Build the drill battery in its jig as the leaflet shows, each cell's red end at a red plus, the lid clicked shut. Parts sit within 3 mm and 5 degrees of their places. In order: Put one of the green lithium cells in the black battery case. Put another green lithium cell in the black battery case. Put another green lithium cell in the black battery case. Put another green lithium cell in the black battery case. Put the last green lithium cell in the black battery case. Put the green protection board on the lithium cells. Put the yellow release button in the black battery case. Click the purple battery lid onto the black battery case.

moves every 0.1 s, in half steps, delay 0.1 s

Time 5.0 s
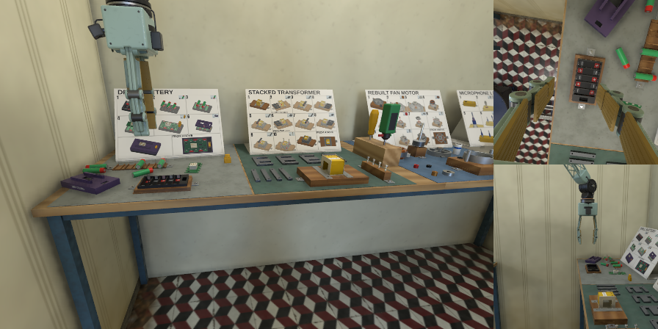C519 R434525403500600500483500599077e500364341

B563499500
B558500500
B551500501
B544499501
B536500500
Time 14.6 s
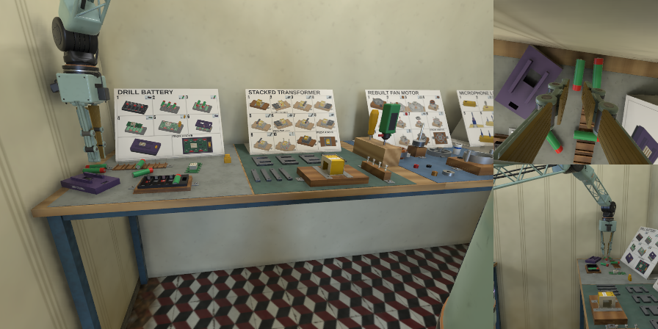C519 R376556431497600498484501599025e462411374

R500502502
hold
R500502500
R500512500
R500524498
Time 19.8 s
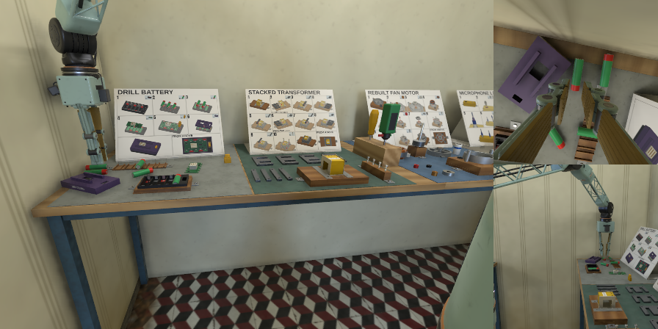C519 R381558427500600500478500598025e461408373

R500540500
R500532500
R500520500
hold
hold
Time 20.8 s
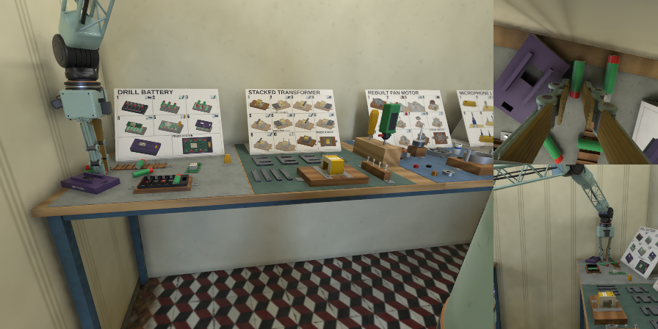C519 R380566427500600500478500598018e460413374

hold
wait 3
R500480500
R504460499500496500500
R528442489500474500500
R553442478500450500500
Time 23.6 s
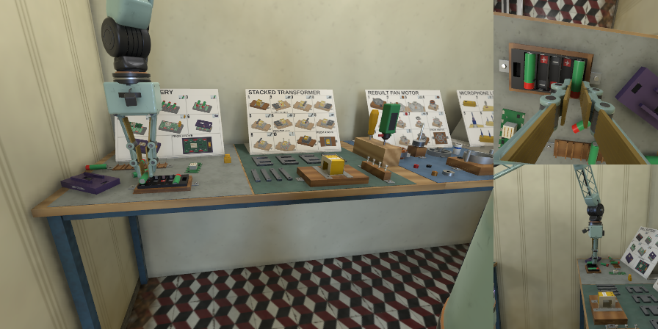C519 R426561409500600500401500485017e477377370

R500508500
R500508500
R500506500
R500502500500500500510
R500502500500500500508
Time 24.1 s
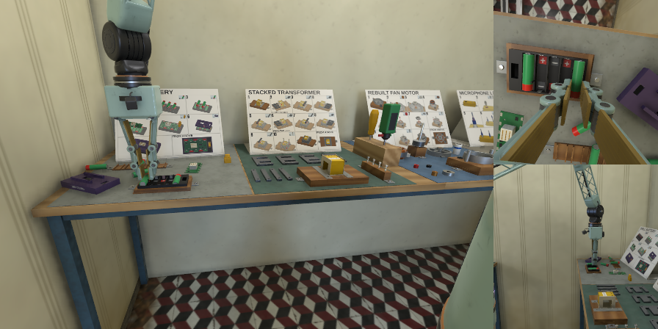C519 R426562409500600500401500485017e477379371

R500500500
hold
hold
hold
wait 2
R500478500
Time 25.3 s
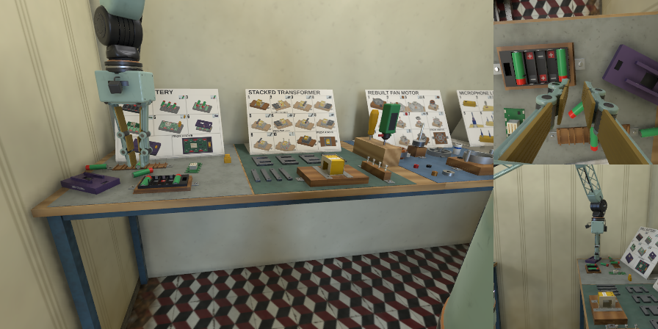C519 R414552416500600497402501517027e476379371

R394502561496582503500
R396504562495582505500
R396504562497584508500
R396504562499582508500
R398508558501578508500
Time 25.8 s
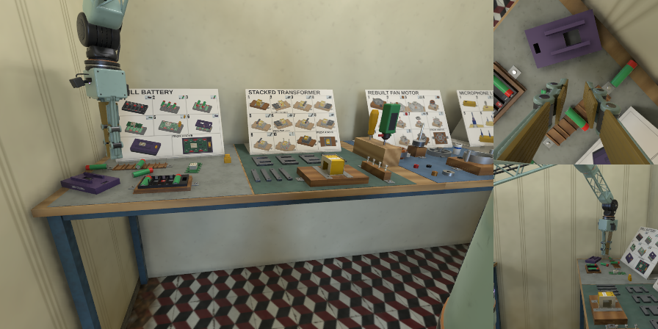C519 R388552432496600494439502579030e468401378

R407516553501572510500
R433522538503552510500
R459526525503532508500
R480518512503514506500
R491510505
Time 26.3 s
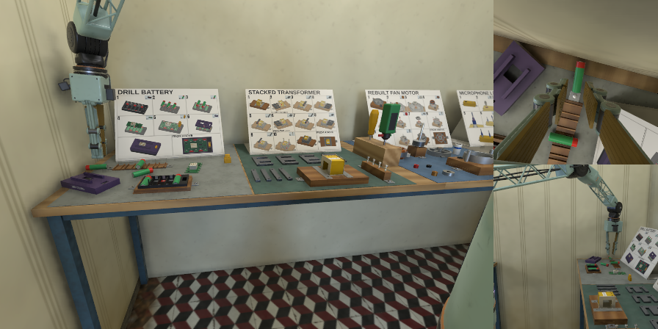C519 R373556440491600496475501597030e464417380

hold
hold
R500512500
R500522500
R500538498
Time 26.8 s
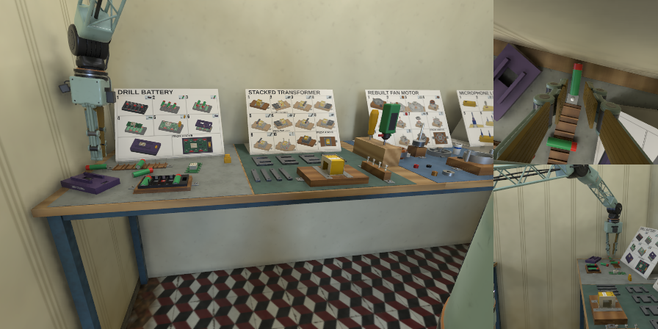C519 R372559440490599497475500597030e464417380

R500542500
R500534500
R498518502
R500504500
R500502500
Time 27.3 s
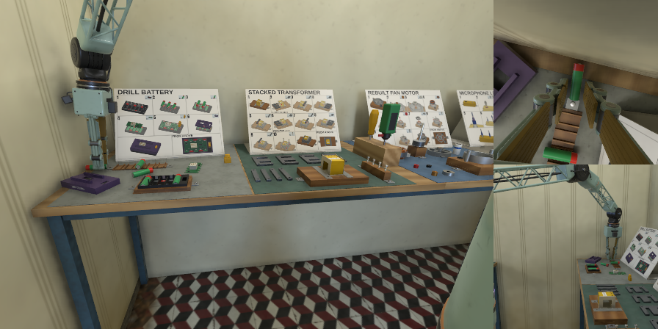C519 R372565440490599497475500597030e463422381

hold
R500500500500500500470
hold
hold
hold
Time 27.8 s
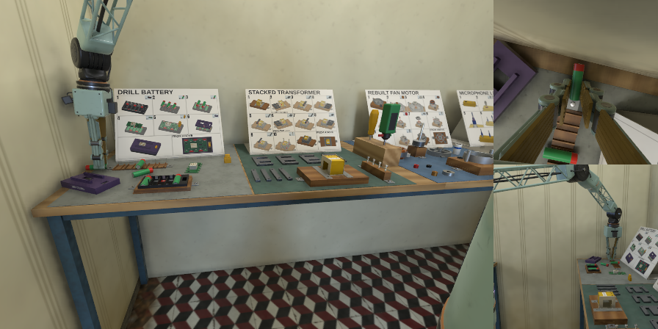C519 R372565440490599497475500597017e463422381

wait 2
R500480500
R504460499500504500500
R526442485500518500500
R552444470500538500500
R576462455500554500500
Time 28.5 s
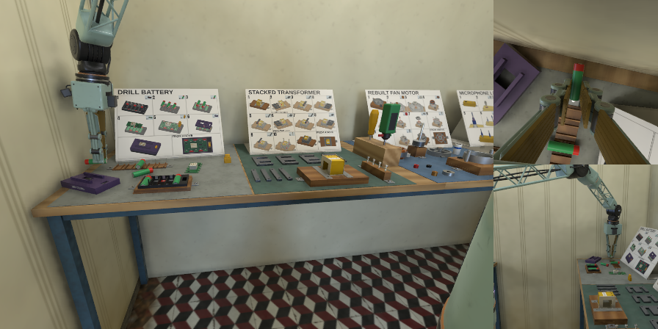C519 R376558438489599499483499599017e466407379

R589480447498564498500
R596500443497568496500
R598500444495570495500
R597500446495570495500
R595500445495570493500
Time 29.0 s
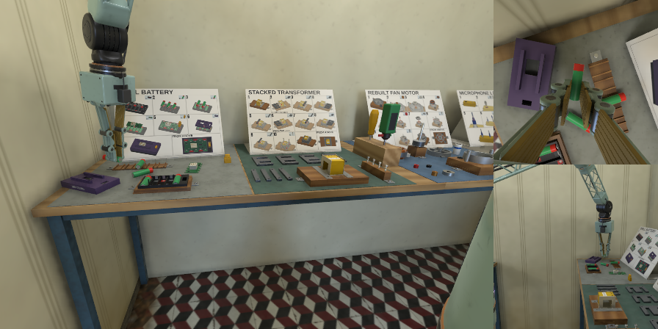C519 R401554424487599506546500589017e475382372

R594502445495570493500
R592502445497568494500
R589502449497566496500
R587502450497564496500
R585506452497562496500
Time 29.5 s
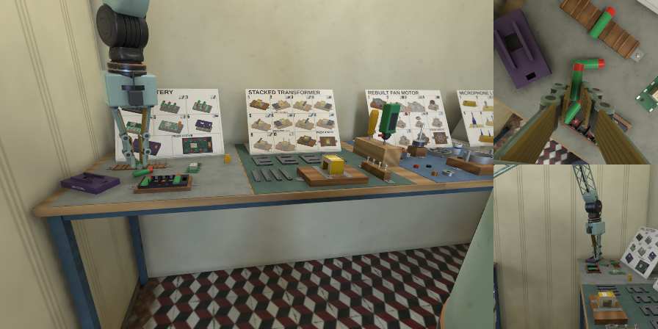C519 R423554411492599510586502552017e480369366

R580512454497558496500
R561520463497546494500
R535528480499526496500
R511526495499510496500
hold
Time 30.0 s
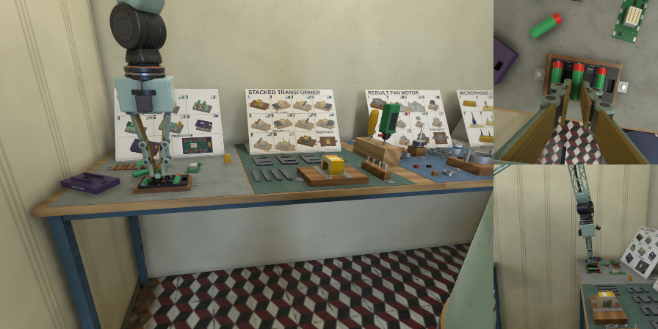C519 R438558403497599511599501516017e481368365

R498504500
hold
hold
hold
hold
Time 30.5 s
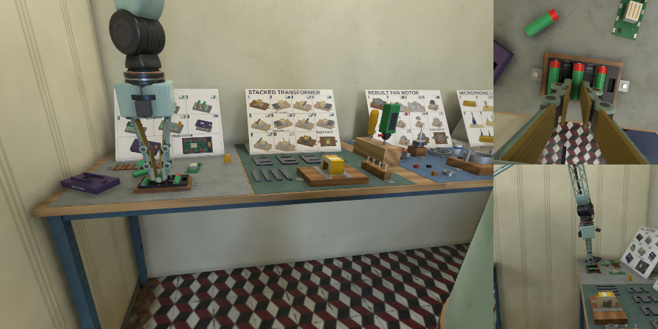C519 R438559403498599511599501515017e480368365

R500502500
R500506500
R500508500
R500508502
R500508500
R500510500
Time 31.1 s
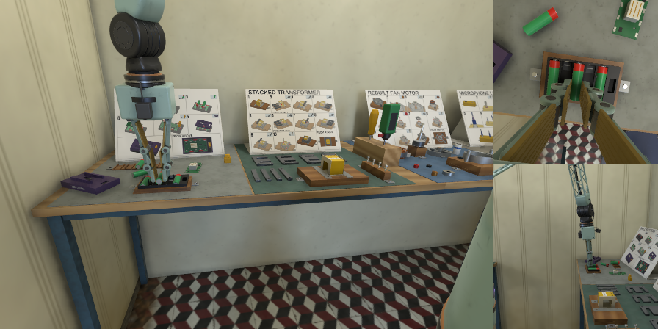C519 R438561403498599510599500515017e479370365

R500510500
R500508500
R500506500
R500504500500500500510
R500502500500500500508
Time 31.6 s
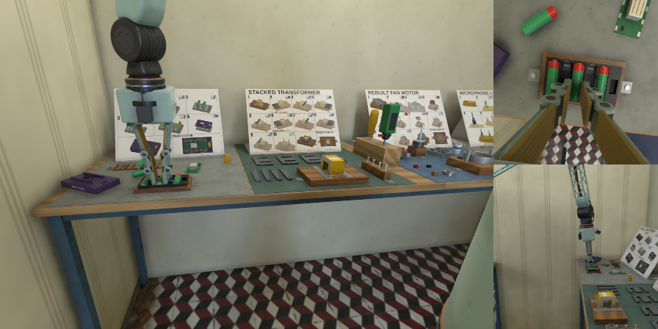C519 R438563403498599510599501515017e479371366

hold
hold
hold
hold
R500496500
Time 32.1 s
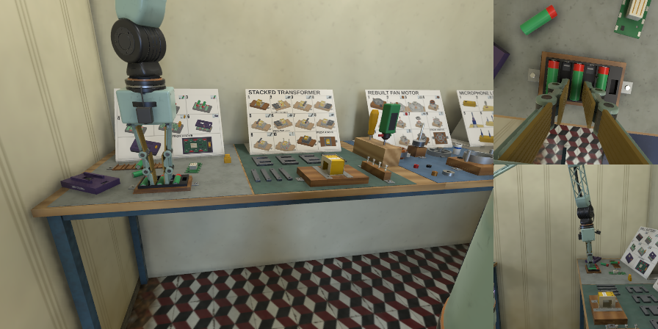C519 R438563403498599510599501515025e479371366

R500480500
R498464502500496500500
R482456518498484498500
R465460538494472497500
R451470552492462497500
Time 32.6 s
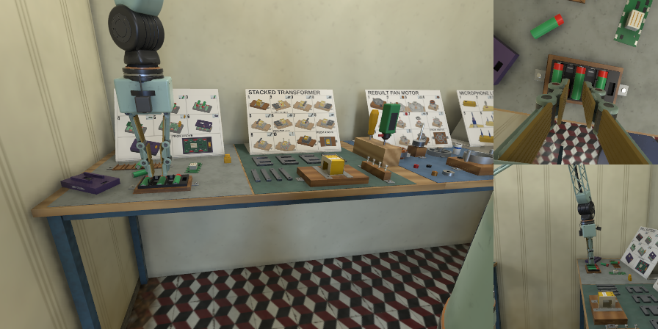C519 R434555406498600509597500525025e482367365

R442482561492452497500
R435496567492446497540
R431508572492444497540
R433512570494446497540
R449518554496460500540
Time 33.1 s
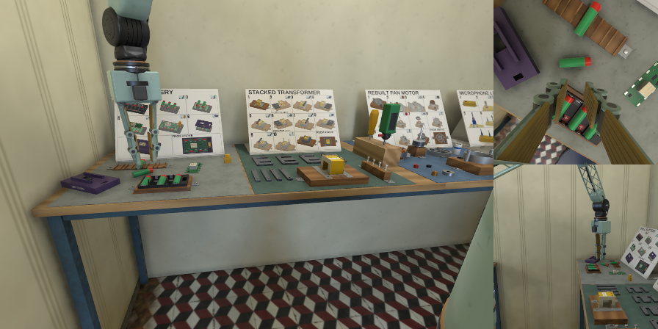C519 R418554423500600500575499566045e478380374

R469522534500476502532
R488518515501490504500
hold
R500502500504500502500
hold
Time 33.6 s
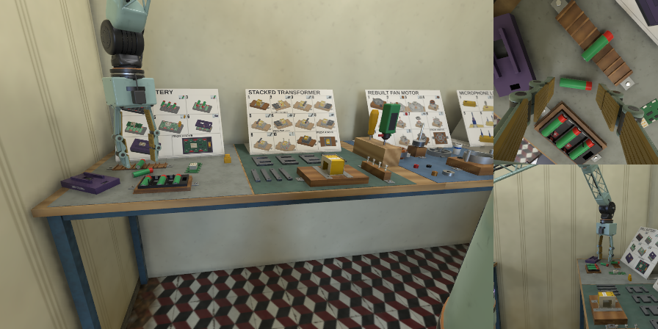C519 R414557427500600500567500574077e477386377

hold
R500518500
R500534500
R500540500
R500526500
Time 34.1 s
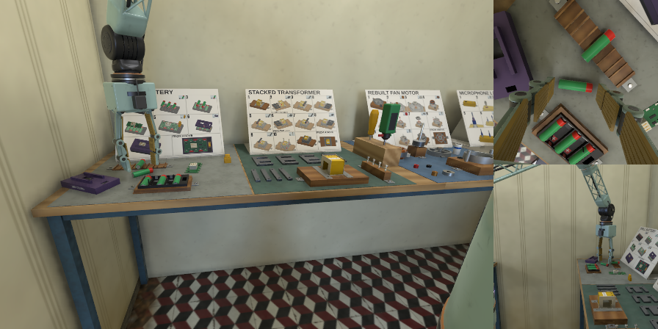C519 R414563427500600500567500574077e475389378

R500510500
R500506500
R500500500
R500500500500500500481
hold
hold
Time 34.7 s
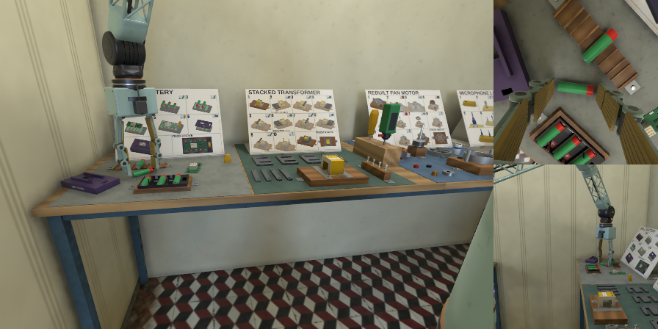C519 R414564427500600500567500574077e475390379

hold
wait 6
R500500500500500500494
hold
hold
R500478500
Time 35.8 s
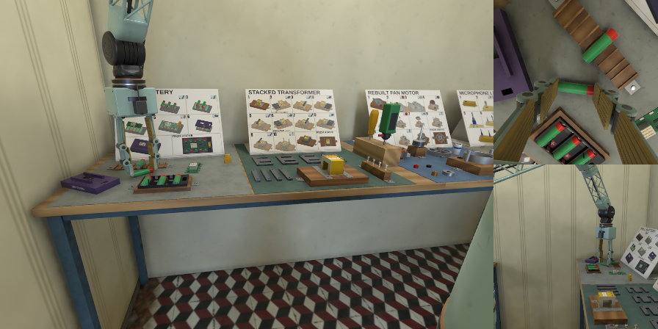C519 R414564427500600500567500574064e475390379

R502456498500506500500
R509440489500534500500
R517448478498564500500
R524468471498580498500
R524486471498584498500
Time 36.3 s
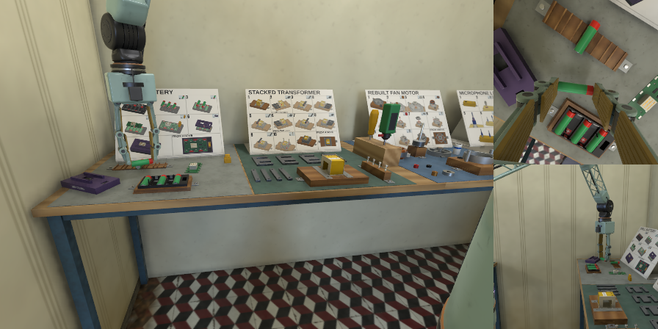C519 R417552424499600501590501544064e479379374

R524500471498584498500
R524500473498584500500
R524498473498584500500
R524500473498586500500
R524500471498586498500
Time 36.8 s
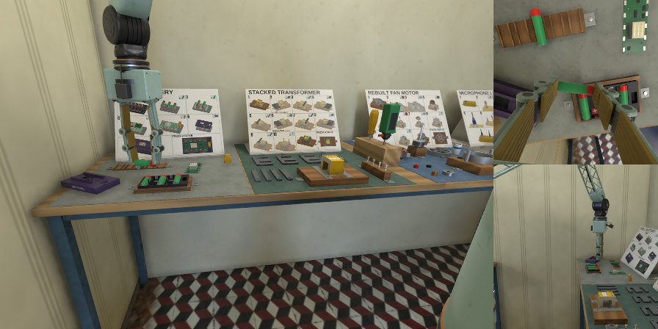C519 R423553416499600500595501469064e480374372

R524498471498584498500
R522498470498584500500
R524502471498584500500
R524504471498584500500
R524508471498582498500
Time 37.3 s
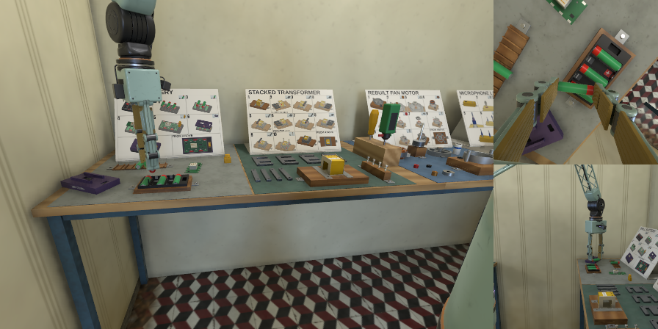C519 R430553408499600500540500408064e482370369

R517516478498566498500
R510526487500538498500
R505528495498516498500
hold
hold
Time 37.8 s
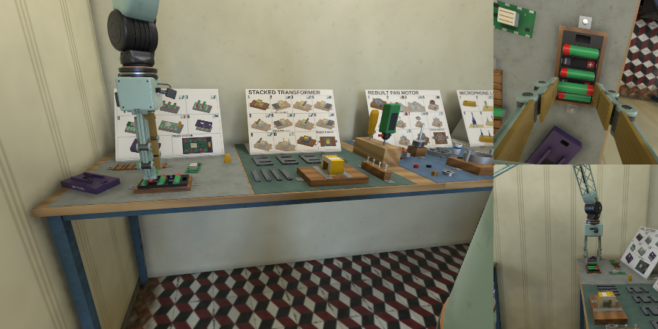C519 R432558406501600500516499401064e480372369

hold
R500500500502500502500
R500502500
R500504500
R500508500
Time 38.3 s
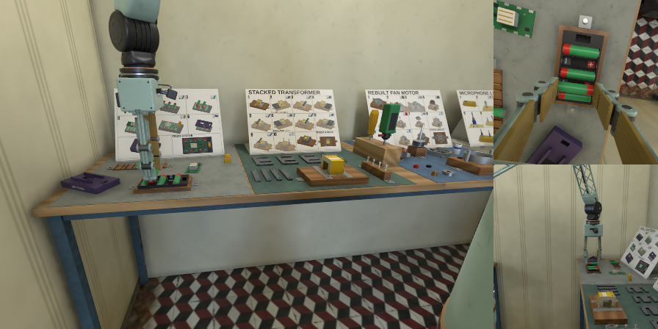C519 R432558406499600500516500401064e480372369

R500510500
R500510500
R500510500
R500510500
R500510500
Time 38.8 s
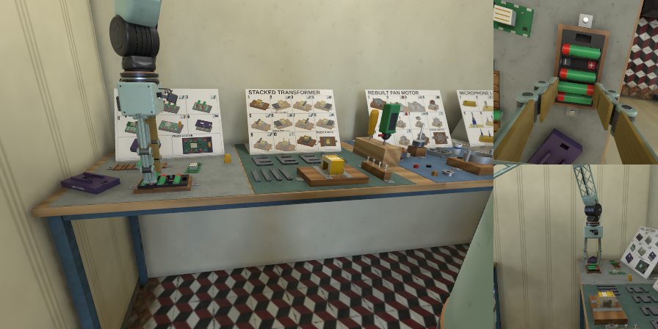C519 R432561406500600500516500401064e479374370

R500508500
R500506500500502500510
R500504500500502500508
hold
hold
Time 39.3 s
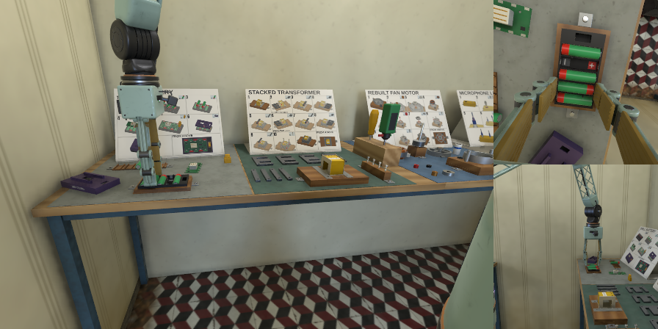C519 R432562406500600500515500401072e479375370

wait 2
R500482500
R495462507
R478452533
R456458565500500500505
R439478589
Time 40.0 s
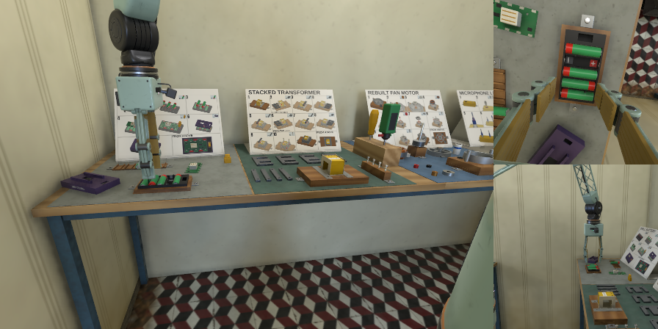C519 R429555410499600501515501401072e481372370

R433490599
R431502602500500500500
R431504602
R434508597
R441514585
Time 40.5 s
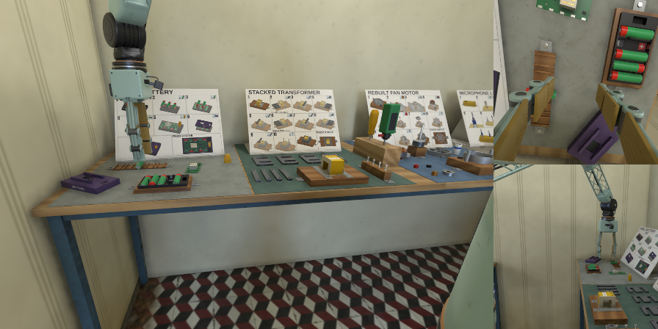C519 R412552435501600498515498401077e477390381

R460522562
R477524537
R490518517
hold
hold
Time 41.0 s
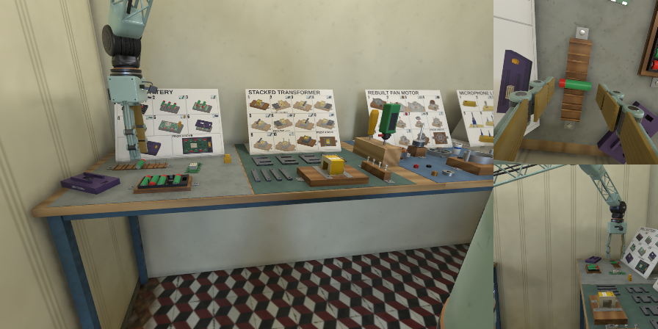C519 R404557446501600499515499401077e475400385

hold
R500516498
R500530498
R498534500
R498522502
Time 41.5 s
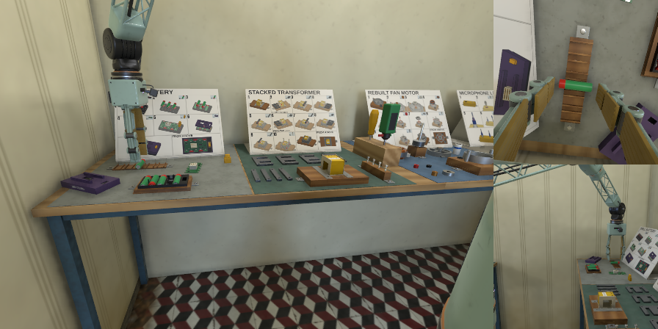C519 R405561446500600500515500401077e474403386

R500510500
hold
hold
R500500500500500500481
R500500500
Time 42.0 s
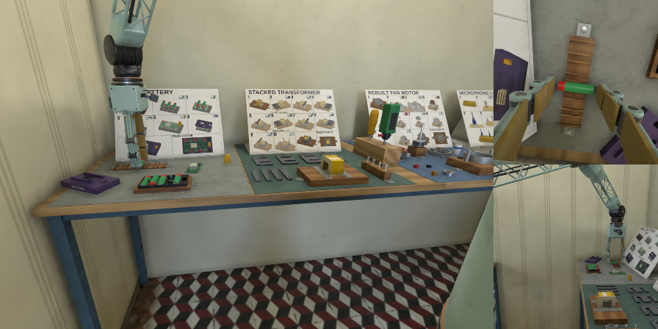C519 R404563446500600500515500401077e474403386

hold
hold
hold
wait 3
R500480500
R502460498500494500500
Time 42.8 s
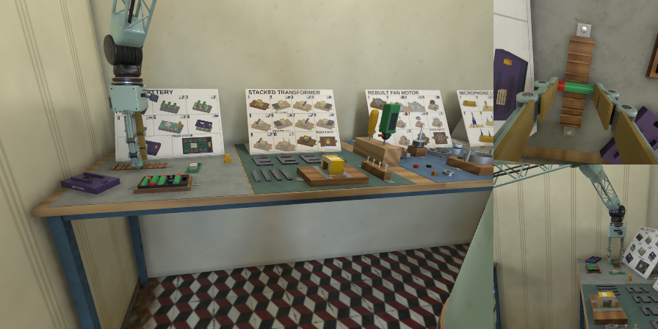C519 R404562446500600500515500401064e474403386

R514444488500468500500
R525450475500438500500
R535470464500422498500
R537486462500416498500
R537500462499414496500
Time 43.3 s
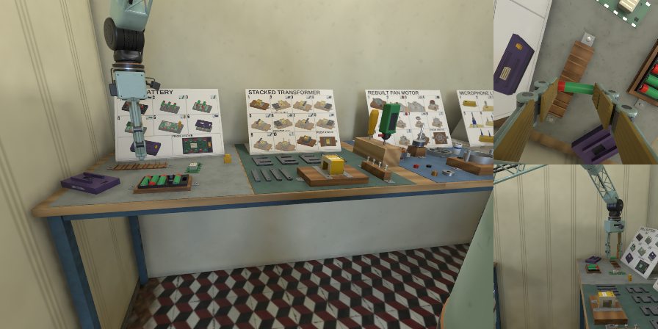C519 R410552440499600502556502417064e478388381

R537500462497414496500
R537500464498414498500
R537500464498414498500
R537500464498414498500
R537498462498416498500
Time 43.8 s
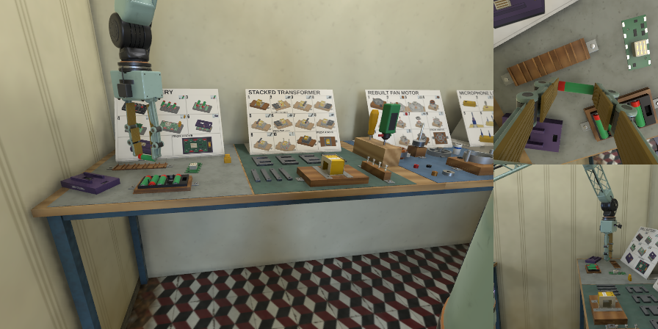C519 R419552431499600501598502481064e481380378

R539500463498414498500
R537500462500414498500
R537498462499414496500
R537500462499414496500
R537498464498414498500
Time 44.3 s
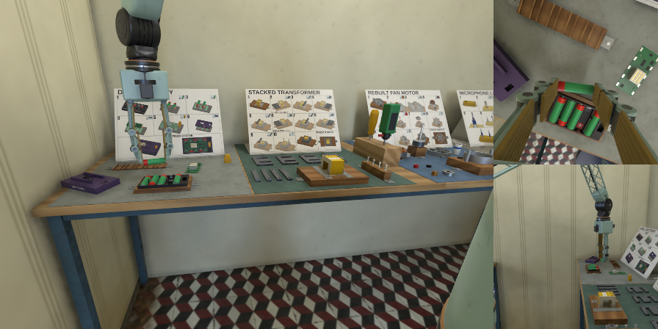C519 R429552421499600501583500555064e484373374

R537500464498414498500
R537500462500414498500
R537502464500416498500
R537504462498416498500
R534510466498418498500
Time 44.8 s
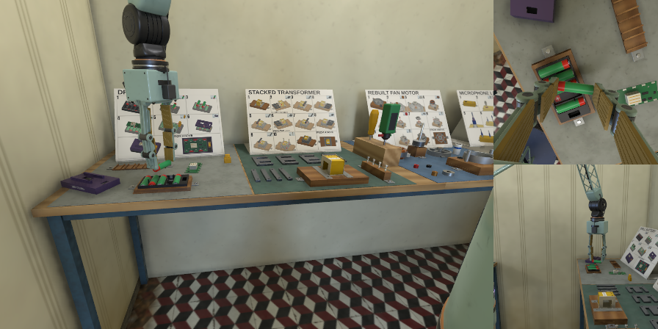C519 R438552412499600502521499598064e487367371

R525522475498440498500
R514528486498470498500
R502522496498490498500
R500510500
hold
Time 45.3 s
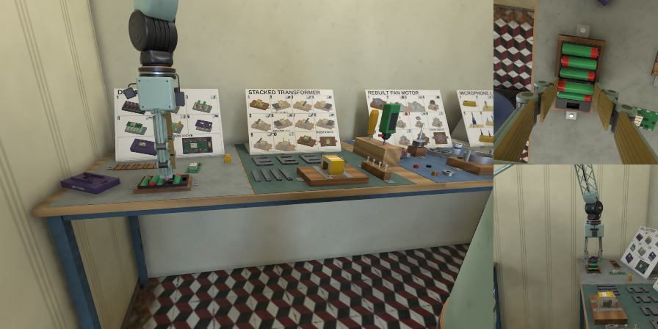C519 R443558407500600500484500599064e485369372

hold
hold
R500502500
R500506500500502500500
R500510500
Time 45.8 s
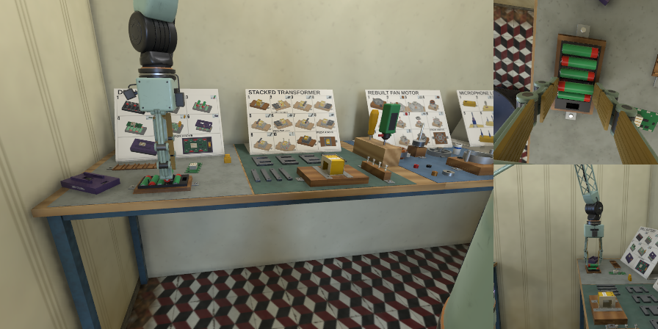C519 R443558407500600500485500599064e485369372

R500510500
R500510500
R500510500
R500512500
R500512500
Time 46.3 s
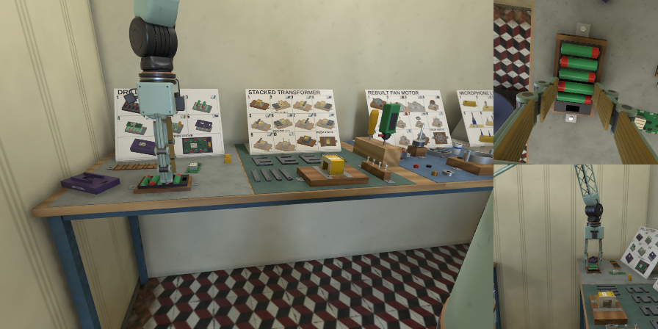C519 R443561407500600500485500599064e484371373

R500508500
R500504500500500500510
R500504500500500500508
hold
hold
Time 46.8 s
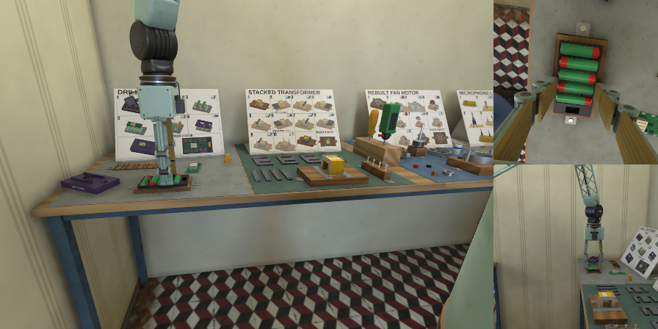C519 R443562408500600500485500599072e484372374

hold
hold
R502478500500498500500
R503458506500492500500
R508452529500466500500
R514466552500442500466
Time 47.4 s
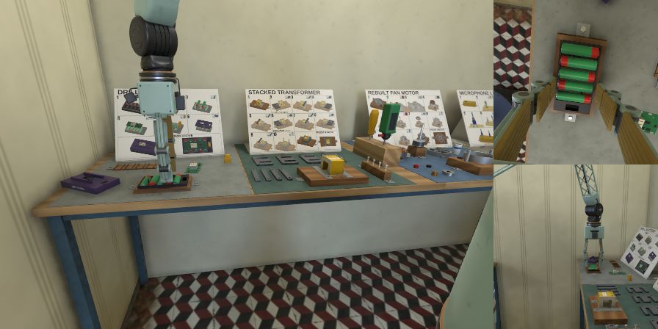C519 R443557408500600500481500598072e487368373

R518482567500426500500
R518490567500424500500
R518498567500424500500
R518502565500424498500
R520500567502424500500
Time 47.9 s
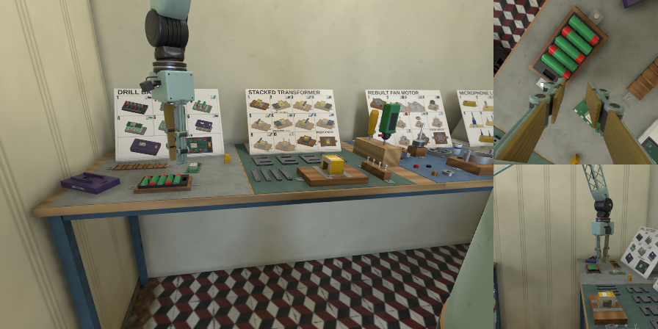C519 R447553425500600499425500566038e494370382

R518502567502424500500
R520506567502424500500
R516512563504428500500
R512520546504448500500
R509520527502468500500
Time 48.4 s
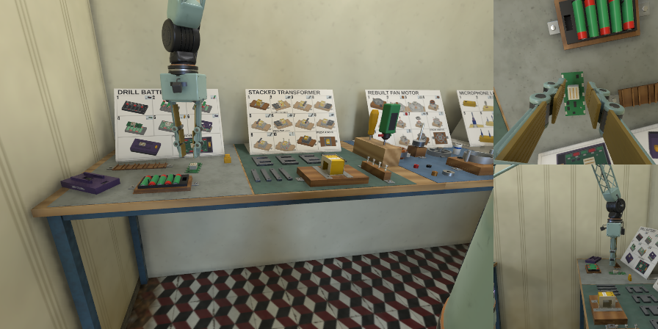C519 R452555441500600499400500506038e498375391

R503514510502486500500
R501506504
hold
R500500500502500500500
R500502500
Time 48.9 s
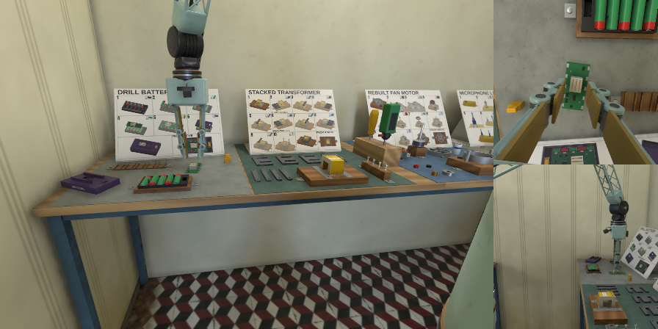C519 R453557444500600500400500496038e498377392

R498512500
R498524500
R500538500
R500538500
R500530500
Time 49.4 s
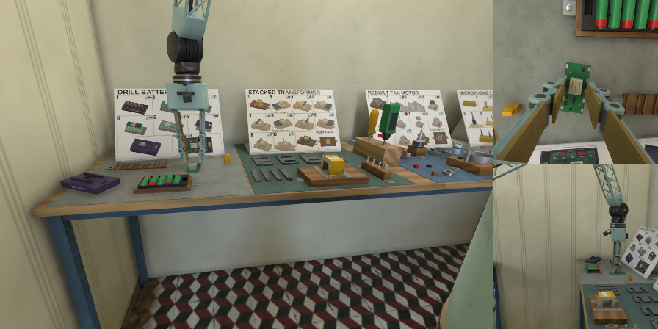C519 R453563444500600500400500496038e496381394

R500518500
hold
hold
hold
R500500500500500500479
hold
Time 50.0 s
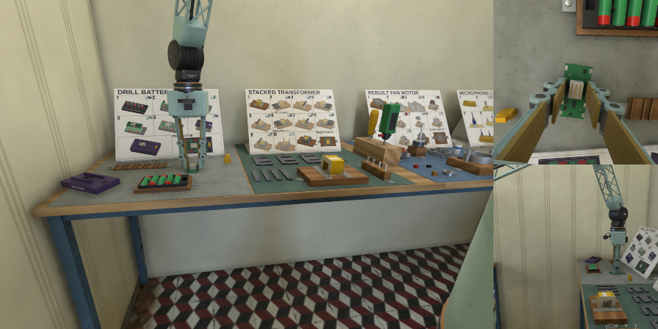C519 R453566444500600500400500496038e495383394

hold
hold
hold
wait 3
R500482500
R498462498500504500500
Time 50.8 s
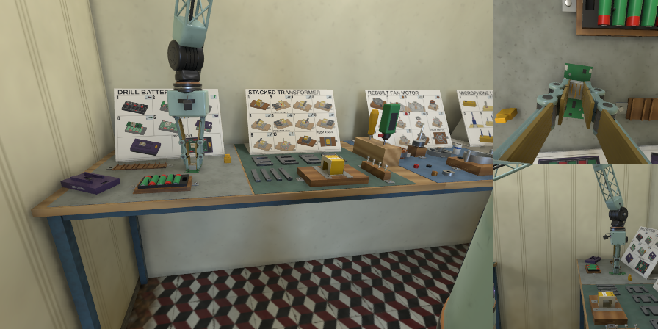C519 R453565444500600500400500496023e496382394

R490442481500522500500
R481442461500544500500
R473460442498560498500
R470482434498570498500
R468500432498574498500
